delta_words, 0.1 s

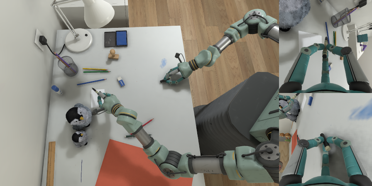R 180 945 394, -80 54 -27, 52 84 17, 10, tips 0 -13 146, 10 6 146, -12 7 147. L -182 882 270, -61 53 58, -39 -85 36, 8, tips 0 11 146, 10 -6 147, -11 -7 147. Camera 962, 2 95 31, 100 -2 0

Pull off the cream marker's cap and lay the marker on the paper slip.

R right 0 close 10t500504499i495499498m507496497 L left 16 down 25 near 3 tipnear 1 ccw 2 close 8t499498499i493501497m508503497
